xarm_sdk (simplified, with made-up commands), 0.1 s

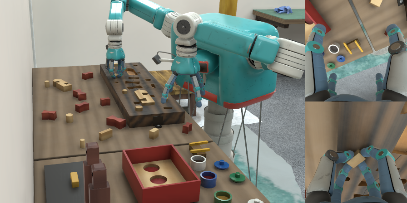R 320 -351 59, -2 1 -100, -63 78 2, 13, tips 0 -14 122, 20 0 123, 0 13 123, -19 0 123. L 418 282 182, 0 0 -100, 0 -100 0, 126, tips 0 73 123, 73 0 123, 0 -73 123, -73 0 123. Base. Camera 1116 1192 599, -51 -78 -36, -85 53 3
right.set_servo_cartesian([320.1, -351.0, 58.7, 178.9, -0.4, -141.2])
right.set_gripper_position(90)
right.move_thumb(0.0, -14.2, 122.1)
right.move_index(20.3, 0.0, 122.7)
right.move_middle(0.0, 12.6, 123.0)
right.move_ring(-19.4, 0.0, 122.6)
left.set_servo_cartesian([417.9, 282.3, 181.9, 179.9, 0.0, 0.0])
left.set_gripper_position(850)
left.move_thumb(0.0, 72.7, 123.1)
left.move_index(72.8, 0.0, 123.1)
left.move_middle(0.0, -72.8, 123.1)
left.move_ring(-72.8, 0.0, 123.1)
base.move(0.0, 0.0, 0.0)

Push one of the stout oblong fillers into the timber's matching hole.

right.set_servo_cartesian([320.0, -351.2, 57.8, 179.0, -0.5, -141.2])
right.set_gripper_position(122)
right.move_thumb(0.0, -17.3, 121.8)
right.move_index(22.8, 0.0, 122.3)
right.move_middle(0.0, 15.6, 122.6)
right.move_ring(-22.5, 0.0, 122.2)
left.set_servo_cartesian([418.0, 282.2, 182.6, 179.9, 0.0, 0.0])
base.move(0.2, 0.0, 0.0)
